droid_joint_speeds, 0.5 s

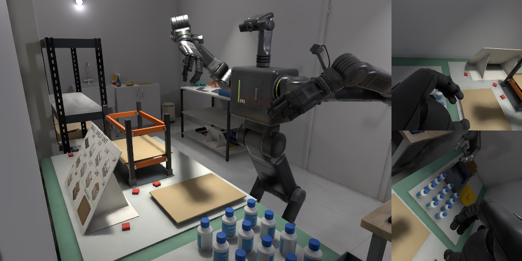R joints 136 22 -107 88 -37 58 136, 415 32 484, 26 -1 -96, -12 99 -4, 32, tips 15 23 125, 23 71 126, 7 70 126, -10 40 66, -21 39 59. L joints 77 112 -60 119 -47 58 -153, 307 363 409, 2 -72 -69, -99 -9 6, 32, tips 15 -23 125, 24 -70 126, 7 -71 125, -10 -40 66, -21 -39 60. Torso joints 388. Base. Camera 951 889 598, -52 -80 -30, -84 55 0

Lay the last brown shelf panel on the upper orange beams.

[-0.21, 0.00, 0.15, 0.07, -0.17, 0.19, -0.82, 0.04, 0.000, -0.056, -0.002, 0.000, 0.049, 0.001, 0.000, 0.056, -0.002, 0.000, 0.000, 0.000, 0.000, 0.000, 0.000, -0.20, -0.65, -0.13, -0.34, 0.21, 0.03, 0.41, 0.04, 0.000, 0.056, -0.002, 0.000, -0.049, 0.000, 0.000, -0.054, 0.000, 0.000, 0.000, 0.000, 0.000, 0.000, 0.000, 0.000, 0.000, 0.000, 0.000]
